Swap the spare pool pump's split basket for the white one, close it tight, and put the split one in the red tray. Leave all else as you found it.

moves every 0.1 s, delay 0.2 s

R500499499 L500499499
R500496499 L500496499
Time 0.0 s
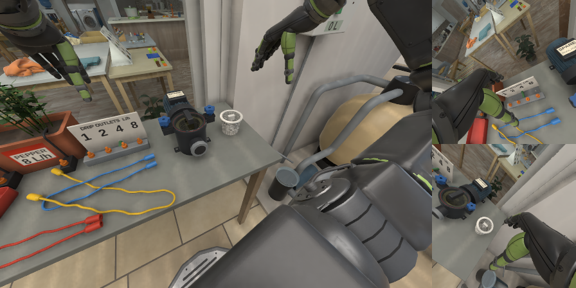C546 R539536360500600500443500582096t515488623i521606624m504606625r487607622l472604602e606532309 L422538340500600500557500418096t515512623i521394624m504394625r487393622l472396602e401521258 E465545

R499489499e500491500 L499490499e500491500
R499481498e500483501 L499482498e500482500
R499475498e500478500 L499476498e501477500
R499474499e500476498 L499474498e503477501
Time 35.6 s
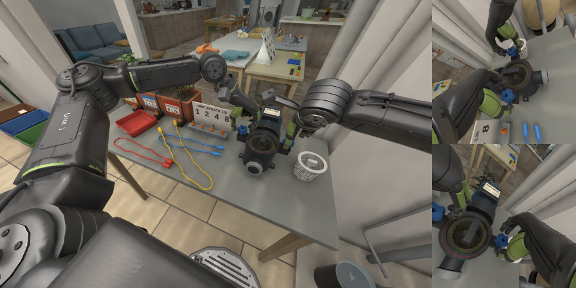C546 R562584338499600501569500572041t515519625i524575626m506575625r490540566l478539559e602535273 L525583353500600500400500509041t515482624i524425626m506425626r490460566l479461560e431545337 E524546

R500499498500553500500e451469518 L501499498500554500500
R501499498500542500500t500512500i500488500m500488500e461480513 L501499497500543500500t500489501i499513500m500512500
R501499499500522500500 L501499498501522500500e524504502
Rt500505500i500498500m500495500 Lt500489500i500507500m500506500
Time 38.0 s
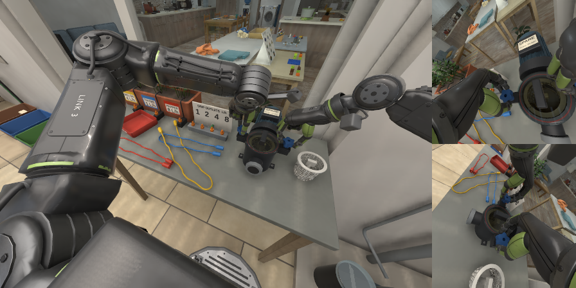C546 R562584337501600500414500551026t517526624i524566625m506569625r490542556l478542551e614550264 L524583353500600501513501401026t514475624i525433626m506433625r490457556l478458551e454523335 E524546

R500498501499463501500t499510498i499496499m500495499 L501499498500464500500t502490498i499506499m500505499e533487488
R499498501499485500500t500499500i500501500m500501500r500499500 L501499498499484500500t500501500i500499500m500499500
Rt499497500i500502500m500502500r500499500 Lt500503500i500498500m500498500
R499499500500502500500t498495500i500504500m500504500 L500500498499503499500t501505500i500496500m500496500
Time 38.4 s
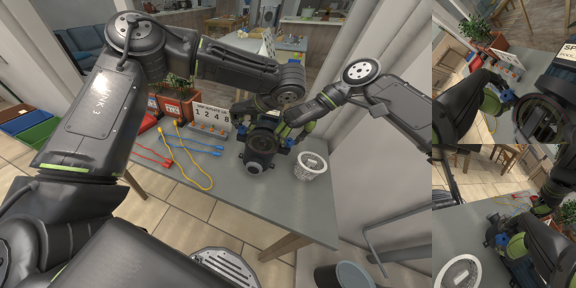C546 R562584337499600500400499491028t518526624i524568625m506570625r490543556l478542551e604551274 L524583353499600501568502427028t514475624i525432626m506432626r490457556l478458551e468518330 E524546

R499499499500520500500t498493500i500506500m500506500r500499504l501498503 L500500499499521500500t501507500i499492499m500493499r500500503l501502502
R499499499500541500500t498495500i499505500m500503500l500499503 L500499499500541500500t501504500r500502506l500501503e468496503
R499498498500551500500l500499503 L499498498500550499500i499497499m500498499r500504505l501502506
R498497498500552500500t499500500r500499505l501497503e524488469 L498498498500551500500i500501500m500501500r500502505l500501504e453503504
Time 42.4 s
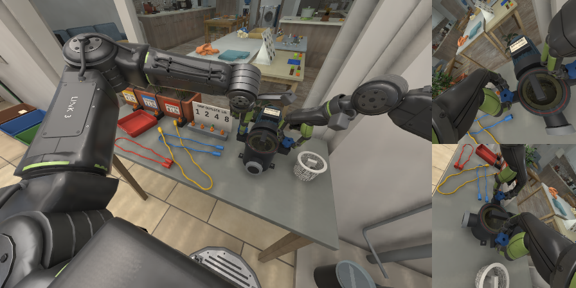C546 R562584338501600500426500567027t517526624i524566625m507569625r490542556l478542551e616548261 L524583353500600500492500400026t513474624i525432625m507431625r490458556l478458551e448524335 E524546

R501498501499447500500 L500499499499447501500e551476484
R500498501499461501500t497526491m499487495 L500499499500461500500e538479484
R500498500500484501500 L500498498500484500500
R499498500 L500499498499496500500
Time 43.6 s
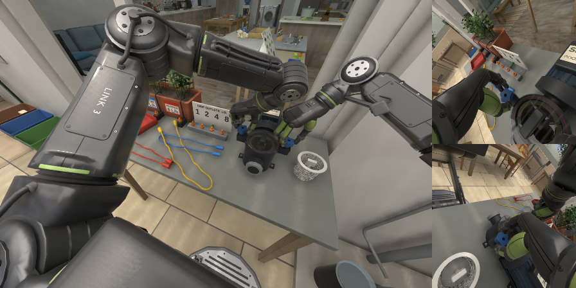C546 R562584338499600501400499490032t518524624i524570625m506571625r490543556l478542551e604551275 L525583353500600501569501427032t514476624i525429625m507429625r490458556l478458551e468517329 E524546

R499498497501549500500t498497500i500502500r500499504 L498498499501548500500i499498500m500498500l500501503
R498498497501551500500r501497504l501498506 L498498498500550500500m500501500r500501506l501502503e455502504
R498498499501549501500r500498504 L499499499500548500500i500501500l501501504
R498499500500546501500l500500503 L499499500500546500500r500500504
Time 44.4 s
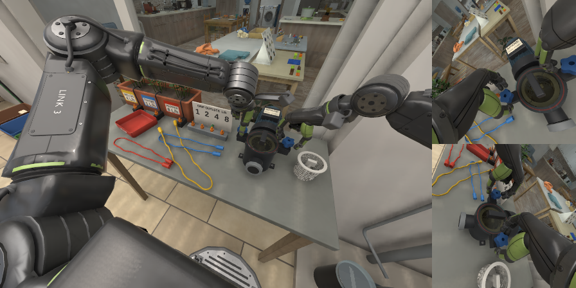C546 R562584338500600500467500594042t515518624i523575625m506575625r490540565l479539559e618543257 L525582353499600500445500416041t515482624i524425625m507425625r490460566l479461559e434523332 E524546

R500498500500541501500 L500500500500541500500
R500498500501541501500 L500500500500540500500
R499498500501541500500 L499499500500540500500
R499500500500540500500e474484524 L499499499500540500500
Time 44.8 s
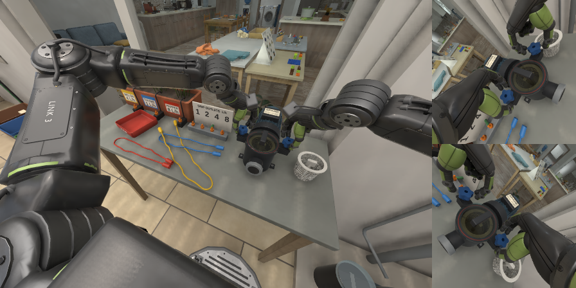C546 R562584338499600501529500596042t515518624i523575625m506575625r490540566l479539559e613540264 L525583353499600500407500464041t515482624i524425625m507425625r490460566l479461559e427531333 E524546

R500500500499542501500 L500499499500542500500
R500499499499545501500e466480524 L500499499500546500500
R500500498499548500500e458469522 L500499499501549500500
R500500499500551499500e454468519 L500499498501551500500
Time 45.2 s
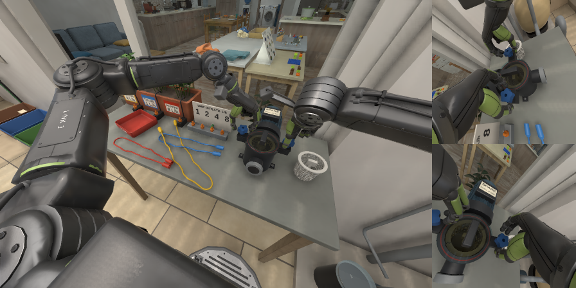C546 R562584338499600500575501567042t515518624i523575625m506575625r490540566l479539559e601533274 L525582353499600500402499517041t515482624i524425625m507425625r490460566l479461559e432540337 E524546

R501500498500552500500e452473517 L500499497500552500500
R501499498500551500500e455483515 L501499498500552500500
R501498499500542500500t500510500i500490500m500489500e464492512 L502499498500543500500t500490500i500511500m500511500
R500499499500523500500t500511500i500489500m500488500 L501499498501524501500t500489500i500512500m500512500
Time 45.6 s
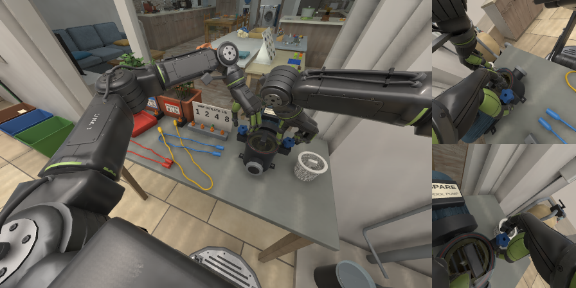C546 R562584338500600500600500496042t515518624i523575625m506575625r490540566l479539559e581521282 L524582352500600500441500581041t515482624i524425625m507425625r490460566l479461559e452544340 E524546

R500499498500507500500t500511500i500490500m500493500 Lt500489500i500506500m500507500
R499499498500500500500t500503499i500501499m500498498 L499499498501500501500t500497499i499503499m499502499
R499500498500488500500t501515496i499497498m500493496r500500498l500500498 L499500499500488500500t501486496i499508497m499507497r500500498l500500499
R500500498500468500500t502524491i498491496m500488494r500500497 L500500499500468500500t502475492i498513496m499512495r500500497l501500497
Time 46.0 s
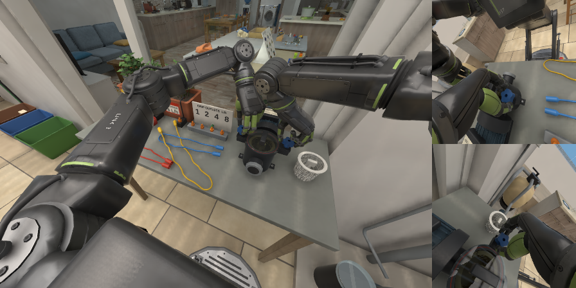C546 R562583338500600501594500466029t515524625i524567626m506569627r490540566l479539559e576521283 L524582352500600500469500595029t515477625i524432626m507432626r490460566l479461559e457544339 E524546

R500499498500453500500t500517495i499492498m500491496r500500497l501500497e526486481 L500499499501453500500t503471490i498515495m500513494e454498498
R500499498500448500500r500500497 L500499499501448500500i498516496m500514495r500500497l501499497
R501498498500448500500t500519494i499492498m500490496r500500497l501501497 L500498500500448500500t504472491r500500497
R501498499500450500500t500522493i498490498m500489496r500500497e537499474 L500498500500449499500m499515494r500500497l500500498e461485490
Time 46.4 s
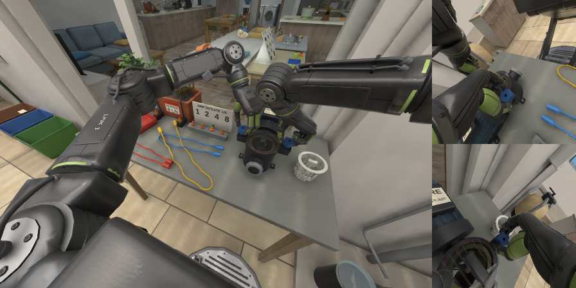C546 R562583338500600500599500517028t517526624i524568625m506569625r490540563l479539557e586516276 L525582352499600501426499568027t514475624i524433625m506433625r490460563l479461557e440543339 E524546

R501498499500451500500t500523492i498489497m499488495r500500497l500500498 L500499499500450499500i497516495r500500497l500500498e469475487
R501498499500456500500t500526491i498487497m499485495r500501497l500500498 L500499499500455499500
R501498499500459500500l500500498 L500499499501459500500t505472491r500499497l500499498
R501498499500460500500e529514478 L500499499501459500500e499473491
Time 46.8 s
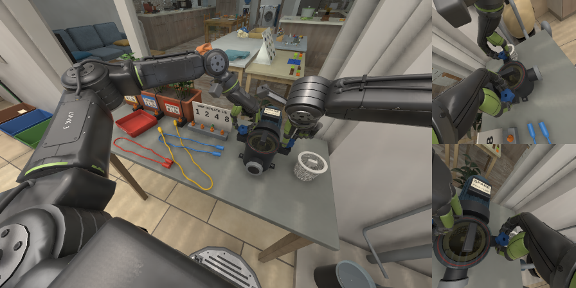C546 R562584338500600500561500580027t517526624i523568625m506569625r490540559l479540554e602518265 L525582353500600500400500500027t514475624i524433626m506433625r490460560l479460554e428535334 E524546

R501499499500460500500 L500499499500460500500
R501499499500460501500r499501499l500501499 L500499498500460500500m500513495r499499499l500499499
R501499499500461501500 L501499498500460500500
R501499499500462500500 L501499498500461500500
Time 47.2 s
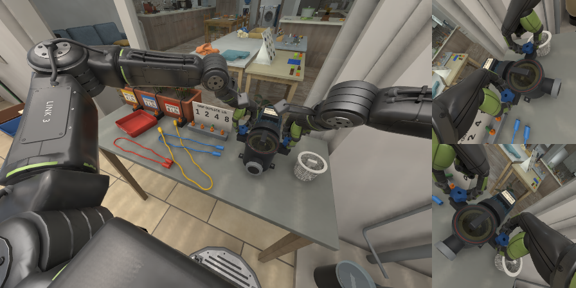C546 R562584338500600500496500600027t516526624i523567625m505568625r490541557l479540552e613525257 L524583353500600500423500436027t515476624i523433626m506433625r490459557l479459552e429524331 E524546

R501499500500461500500r500501499l500501499 L501499498500460500500r500499499
R501498500500459500500t500524492i499489497m500487496e507540508 L501499499500459500500
R501498500500458500500t500526492r500501499e501550517 L501499499500458500500
R502498501499455500500t500527491i499489497m500487495 L501499498499455500500
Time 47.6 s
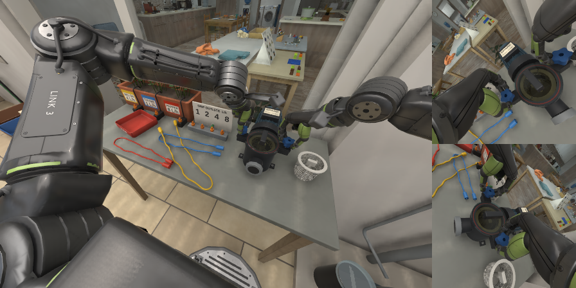C546 R562584338500600500447500585027t516525624i523567625m505568625r490542556l478541551e617537256 L525582353500600500465500406027t514476624i523433626m506433625r490458557l478459551e442518331 E524546

R501498501499451500500 L501499498499451500500
R501499501500449500500 L500500499499449501500e549497495
R501499501500450500500 L501500498499450501500
R500498500499466500500 L501498498500466500500
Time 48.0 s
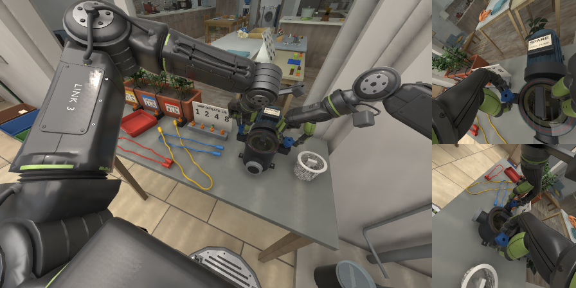C546 R562584338500600501402500522027t516526624i524567625m506568625r490543556l478542551e611549268 L524582353500600500543500410027t515476624i523433626m506433625r490458556l478459551e461515330 E524546

R500496500499485500500 L501497498500486500500
L500497497499497500500
R499497500
hold
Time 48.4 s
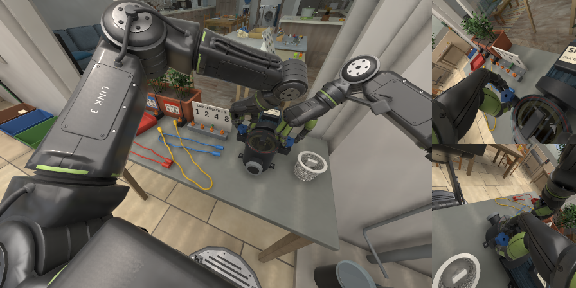C546 R562583337499600500400499491027t516526624i524567625m506568626r490543556l478542551e605549274 L524582353500600501568501427027t515476624i523433626m506433625r490458556l478459551e468516328 E524546

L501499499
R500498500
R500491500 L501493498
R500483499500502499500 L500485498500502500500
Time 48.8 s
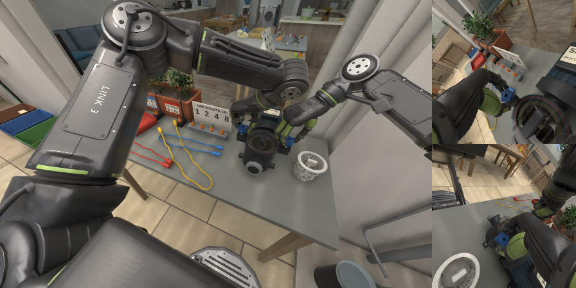C546 R562583337499600500400499491027t516526624i524567625m506568626r490543556l478542551e605549274 L524581353499600501568501427027t515476624i523433626m506434625r490458556l478459551e468516329 E524546

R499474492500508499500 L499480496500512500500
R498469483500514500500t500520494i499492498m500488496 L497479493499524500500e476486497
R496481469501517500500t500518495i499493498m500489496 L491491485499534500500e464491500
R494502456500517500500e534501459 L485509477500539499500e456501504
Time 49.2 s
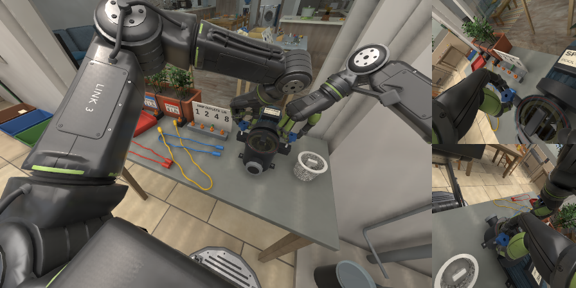C547 R562573334499600500400499502027t514526624i524566625m506569626r490543556l478542551e608545270 L524575351499600500554501416027t516476624i523433626m506434625r490458556l478459551e462512327 E524546

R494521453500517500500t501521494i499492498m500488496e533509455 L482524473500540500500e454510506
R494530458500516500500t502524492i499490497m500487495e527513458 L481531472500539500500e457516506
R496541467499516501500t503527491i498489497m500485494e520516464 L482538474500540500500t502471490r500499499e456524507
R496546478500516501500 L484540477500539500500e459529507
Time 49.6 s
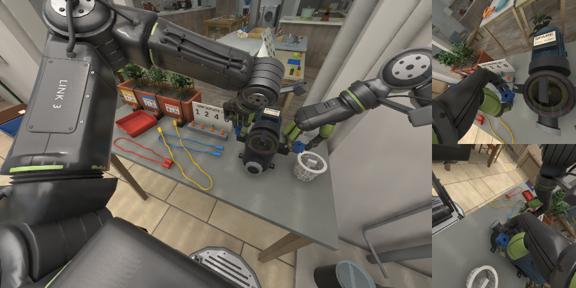C546 R560578318500600501403500524027t514526624i524566625m506569626r490543556l478542551e622548252 L518581343499600501504501400027t516476624i523433626m506434625r490458556l478459551e443515330 E524546

R497550488500515501500t503525492i498490497m500486495 L487544481499527500500e474529508
R498550496500514501500 L491544486499511500500e495526510
R499545500500512501500t503523493i499491497m500487495 L494540492500502500500e505523510
R500536500500510500500t503525492i499490497m499486495 L498531496e506519509
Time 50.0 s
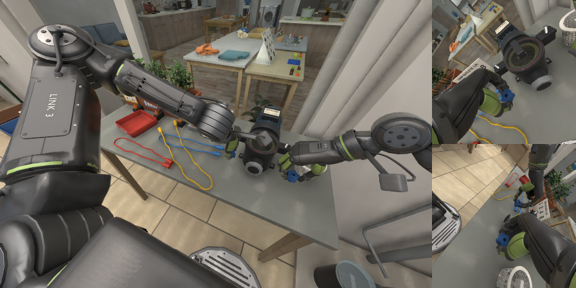C546 R559602310500600500413500549027t514526624i523566625m506569626r490543556l478542551e626555242 L512602333499600500458500409027t516476624i523433626m506434625r490457556l478459551e433527334 E524546

R499525499500506500500t503527491m499485494 L499521498t501472491e506514506
R499516499501502500500t503520494i499493498m500489496 L499514499t501476493i499514496m499510497e505509504
R499508499t501509498i499497499m500495498 L499508499t500490498i499506499m500504499
R499503500t500499500i500501500m500501500 L499503499t501501500i500499500m500499500
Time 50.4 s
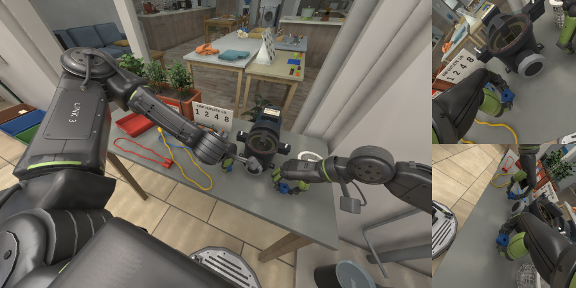C546 R558615310499600500418500557027t514526624i524566625m506569626r490543556l478542551e626560241 L511613332500600500458500409027t515476624i524433626m506434625r490457556l478459551e435533336 E524546

Rt499497500i500502500m500503500 Lt501503500i499497500m500498500
R500499499t500496500i500504500m500504500 Lt501504500i500495500m500496500
Rt500492500i500509500m500507500r500499504l500499503 Lt500507499i500490499m500491499r500502504l500501502
Rt501494500i500507500r500499503 Lt499505500i500493500l500502505
